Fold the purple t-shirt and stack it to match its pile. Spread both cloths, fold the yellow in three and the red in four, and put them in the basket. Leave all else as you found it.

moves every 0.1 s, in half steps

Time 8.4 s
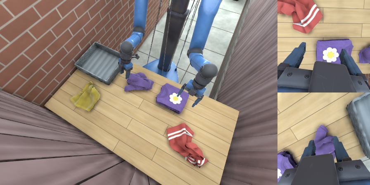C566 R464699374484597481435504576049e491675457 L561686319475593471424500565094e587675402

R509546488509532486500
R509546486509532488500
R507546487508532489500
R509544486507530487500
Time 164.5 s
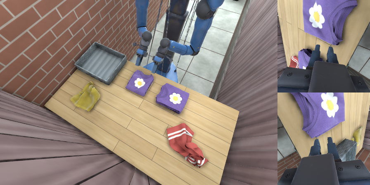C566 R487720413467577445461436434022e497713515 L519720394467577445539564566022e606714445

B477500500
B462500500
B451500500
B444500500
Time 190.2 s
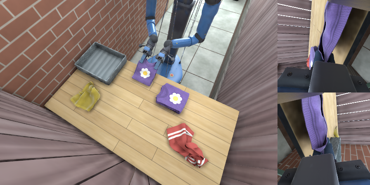C566 R494724421452535419483406470008e518713548 L523724404452535419518594530009e625714480

hold
R500500500
hold
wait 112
R493488488509502495500 L495488487508500493500
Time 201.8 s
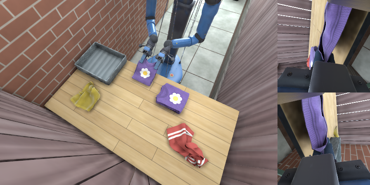C566 R494724421452536420482407469008e519713548 L523724404452535419518594530009e625714480

R486476478517502489500 L489478476517500489500
R484472475520500487500 L486474474521500489500
R486474474521500489500 L484474475521500489500
R486474474521500489500 L485472476521500489500
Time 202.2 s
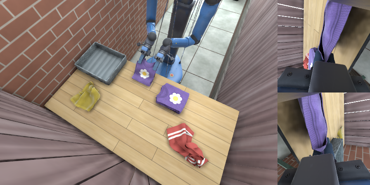C566 R490718415456551426474414456008e520715536 L520718398456551426526586544009e615715476

R487472475520500487500 L485472476520500487500
R487470475520500487500 L487472475520500487500
R485472476521500489500 L487472475521500489500
R485474476519500490500 L485472476521500489500
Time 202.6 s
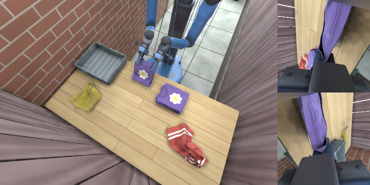C566 R487712410461565435467424444008e518714519 L517712392461565435533576556008e601714468

R488474477518500491500 L488474477518498488500
R492482486512500493500 L492484486
L498494496504500498500
hold
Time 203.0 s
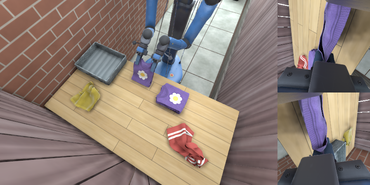C566 R486710407464571440464430438008e516712508 L515710390464571440536570561008e592712462

hold
hold
hold
hold
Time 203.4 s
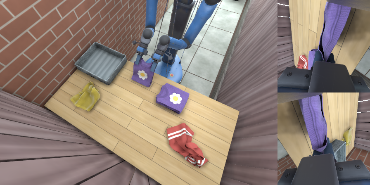C566 R486709408464571440464430439008e516712509 L515710390464571439536570561008e592712462

R500496500 L500496500
R501486502e500488500 L501486502e500488500
R501474502e501474502 L501474502e500474500
R500466500e500462500 L500464500e500462500
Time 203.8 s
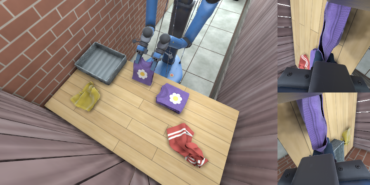C566 R486705408464571440464430439008e516710509 L515705390464571439536570561008e592709462

R500458500e499458498 L500456500e499458498
R500446500e499456494 L500446500e495456496
R500448500e499458494 L500448500e496458497
R500456500e499458498 L500456500e499458498
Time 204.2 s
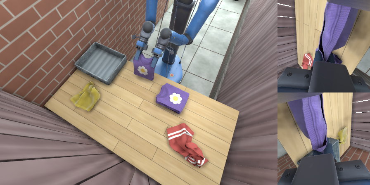C566 R486695407464571440464430439008e516700508 L515695390464571439536570561008e591700461

R501460502e500458500 L500460500e500458500
R501460502e500458500 L500460500e500460500
R501458502e499460498 L501458502e500460500
R500460500e500460500 L501460502e500460500
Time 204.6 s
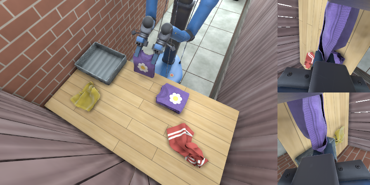C566 R486685408464571440464430439008e516691508 L515685390464571439536570561008e591690461

R500460500e500460500 L500460500e500460500
R500460500e500460500 L500460500e500460500
R500462500e500460500 L500460500e500460500
R500460500e500460500 L500460500e500460500
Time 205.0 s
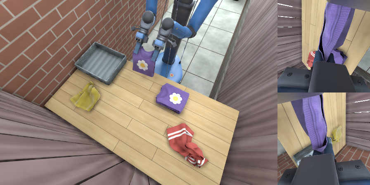C566 R486677408464571440464430439008e516682508 L515677390464571439536570561008e591682461

R501460502e500460500 L500460500e500460500
R501460502e500460500 L500460500e500460500
R500460500e500460500 L500460500e500460500
R500464500e499460503 L501466502e504460503
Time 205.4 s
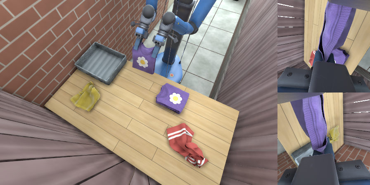C566 R486668408464571440464430439008e516673508 L515668390464571439536570561008e591673461

R500476500e501464506 L501476502e507464505
R500488500e500480504 L500488500e504480503
L500496500
hold
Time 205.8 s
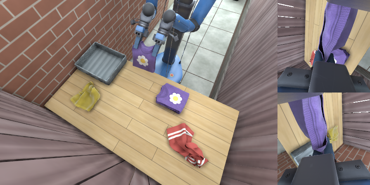C566 R486666408464571440464430439008e516668509 L515666390464571439536570561008e592668462

hold
hold
R501498502
hold
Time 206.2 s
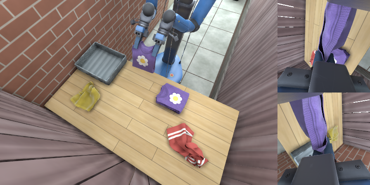C566 R486666408464571440464430439008e516669509 L515666390464571439536570561008e592668462

hold
hold
hold
hold
hold
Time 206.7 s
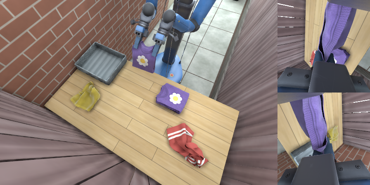C566 R486666408464571440464430439008e516669509 L515666390464571439536570561008e592668462

hold
B502499502
B506495508
B511491515
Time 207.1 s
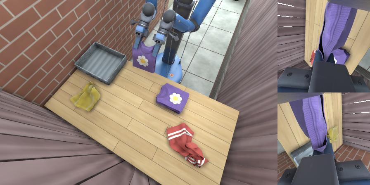C566 R486665407464571439465429438008e515669508 L516666389465571439536570561008e591668462

B516486523
B522483529
B526480534
B530477539
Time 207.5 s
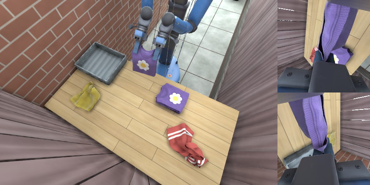C566 R485666395470571436470430436008e506669498 L516666380470571436530570564008e586668459

B533475544
B535473547
B536472549
B537472550
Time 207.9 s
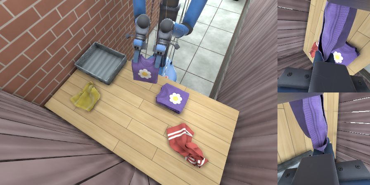C566 R486666376479571433480430432008e492669481 L519666365480571433521570568008e576668453

B538472550
B537472548
B535473546
B532476543
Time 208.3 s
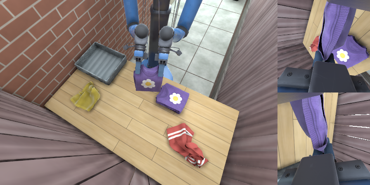C566 R489666355489571431490430430008e480669461 L523666350490571431511570570008e568668446

B529478540
B525480535
B521483528
B516487522
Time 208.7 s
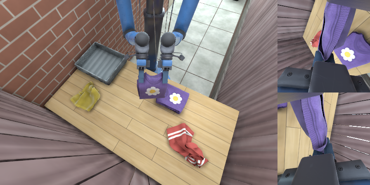C566 R494666341497571430497430429008e473669445 L529666339497571430503570571008e562668440

B511491515
B505496508
hold
hold
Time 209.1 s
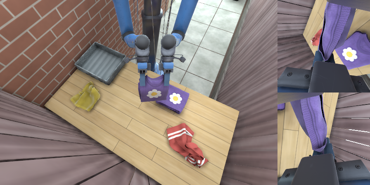C566 R496666337499571430499430429008e472669441 L530666337500571430501570571008e561668438

hold
hold
hold
hold
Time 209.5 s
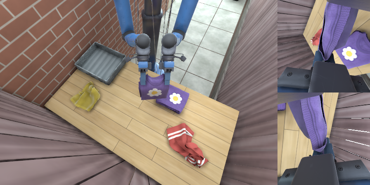C566 R496666338499571430500430429008e472669441 L531666337499571430501570571008e561668438

hold
hold
hold
hold
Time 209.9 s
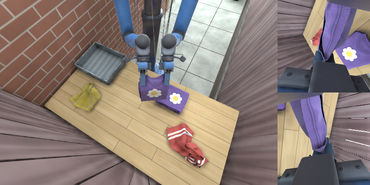C566 R496666338499571430500430429008e472669441 L530666337499571430501570571008e561668438

hold
hold
hold
hold
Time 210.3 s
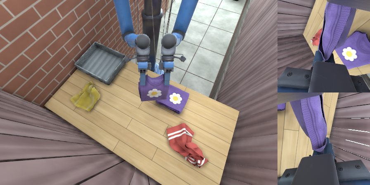C566 R496666338499571430500430429008e472669441 L530666337499571430501570571008e561668438

hold
hold
hold
hold
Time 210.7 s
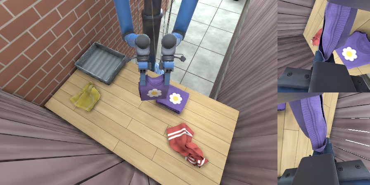C566 R496666338499571430500430429008e472669441 L530666337499571430501570571008e561668438

hold
hold
hold
hold
hold
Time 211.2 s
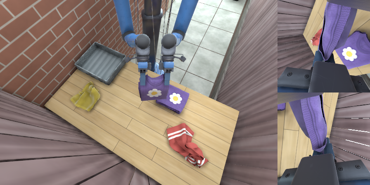C566 R496666338499571430500430429008e472669441 L530666337499571430501570571008e561668438

R521500493503490501500 L519500506503490501500
R542500484505480502500 L539500509505480502500
R550500482507476501500 L546500509505476502500
R550500482507476501500 L546500509505476502500
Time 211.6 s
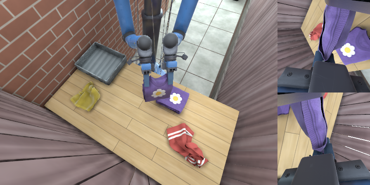C566 R503666335507573432508432427008e474667436 L537666339507573432492568573008e562668438

R548500483507476501500 L545500512507476501500
R549500485506476499500 L545500512507476501500
R549502485505476502500 L542502511506476503500
R551504484505476502500 L541504509506476503500
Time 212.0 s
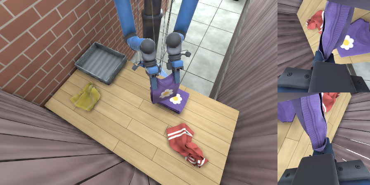C566 R513666332517576437520435426008e477665429 L546666341517576437480565574008e562668437

R552506483505478502500 L541506509506476503500
R552506483506478503500 L541506509506476503500
R551506486506476503500 L541506508505476502500
R551506486506476503500 L541506508507476501500
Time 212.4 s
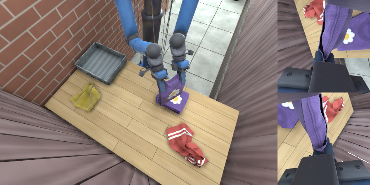C566 R526668327527580446536440429008e481661422 L556668343527580446464561571008e563668436

R551508486506476503500 L539510509506476503500
R554512487506476503500 L539512509505476504500
R554514487506476503500 L539514509506476503500
R554514487505478504500 L538514507506476503500
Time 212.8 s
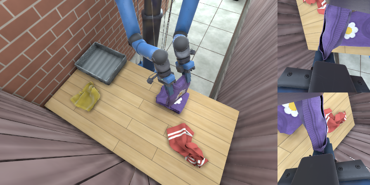C566 R536670325533583454548444433008e486656415 L564670344533582454452557567008e564667434

R554514487505478504500 L538516507506476506500
R554514487505476504500 L536516508506476506500
R555516488505476504500 L536516508505476504500
R555518488505476504500 L535518506505478504500
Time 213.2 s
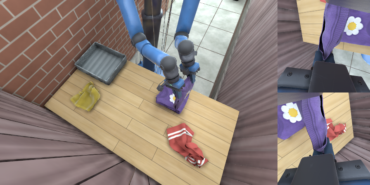C566 R550674321537586465563449441008e492649408 L573674346538586465437551558008e566667432

R558520489503476505500 L535520506503478505500
R558520489503478505500 L537520505503476505500
R556520490503478505500 L537520505503476505500
R552518490503478505500 L532520505503478505500
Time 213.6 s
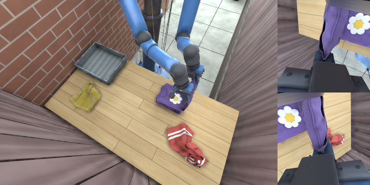C566 R562679318539588474574453452008e499640401 L581679347540588474426547548008e568666431

R531510495502486504500 L518512504502486504500
hold
L498498501
hold
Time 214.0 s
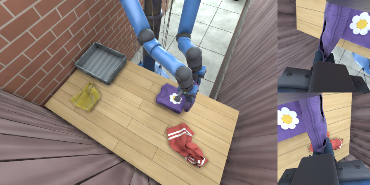C566 R567680317540589477577454456008e502636399 L583681347540589477423546544008e568666430

hold
hold
hold
hold
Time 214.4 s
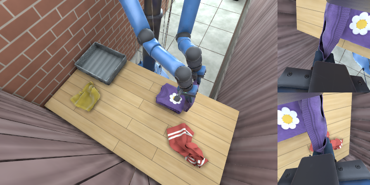C566 R566680317540589477577454456008e502636399 L583680347540589477423546544008e568666430

hold
hold
hold
hold
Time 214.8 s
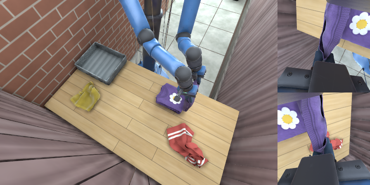C566 R566680317540589477577454456008e502636399 L583680347540589477423546544008e568666430

hold
hold
hold
hold
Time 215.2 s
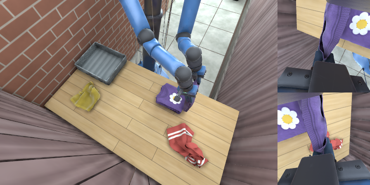C566 R566680317540589477577454456008e502636399 L583681347540589477423546544008e568666430

hold
hold
R494506501 L493506504
R487512505499498498500 L487512505
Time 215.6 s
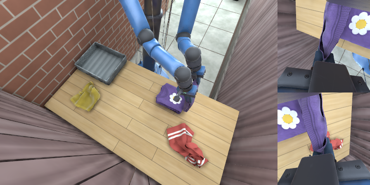C566 R565682318540589477577454456008e501636399 L582682347540589477423546544008e568666431

R483514507 L482514505499500498500
R482514505499500498500 L483514507
R485518506499500498500 L486518508499500498500
R489522506 L489522506499500498500
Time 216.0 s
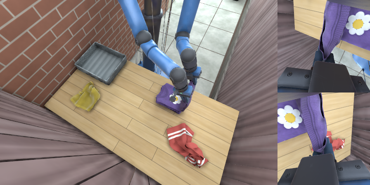C566 R562685319541588477577453456008e498640401 L579685349541588477424547544008e568667433

R493526504499500498500 L493526504499498498500
R493524504498500496500 L491526505497498499500
R485522510496500497500 L484520509495500496500
R478518514495500496500 L478516514496500493500
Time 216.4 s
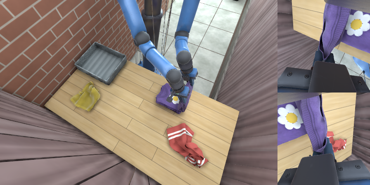C566 R560691320543587475575450457008e496644404 L576691350544586475425550543008e567668437

R474516514496500493500 L475514516496500493500
R472514515496498493500 L474516514497500495500
R475514516496498493500 L475516516497500495500
R478516514496500493500 L475516513494498494500
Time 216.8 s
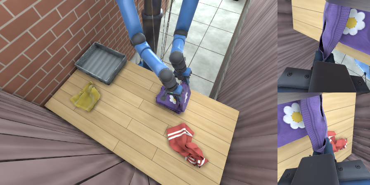C566 R554694324548584473573445459008e490651410 L571694353548584473427555541008e566669441

R479518511496500493500 L479516511494498494500
R479518511496500493500 L480518513496500493500
R479518511496500493500 L480518513496500493500
R479518511494500494500 L481516510496500493500
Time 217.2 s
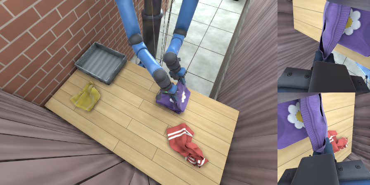C566 R550698326552580471570441460008e485656415 L567698356552580471430559540008e566670445

R481518510496500493500 L481516510496500493500
R482516512496498493500 L481518510496500493500
R482518512496498493500 L482518512494500494500
R481518510496500493500 L482518512494500494500
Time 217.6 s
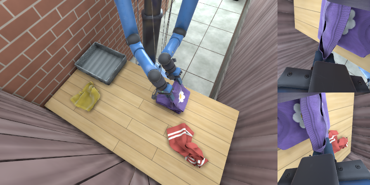C566 R545702329556576469566435462008e481660420 L562702358556576468434565537008e566670447

R481518510496500493500 L481518510496500493500
R482520509494500494500 L482520509496500493500
R482522509494500494500 L482520509497500495500
R482520509496500493500 L482520509497500495500
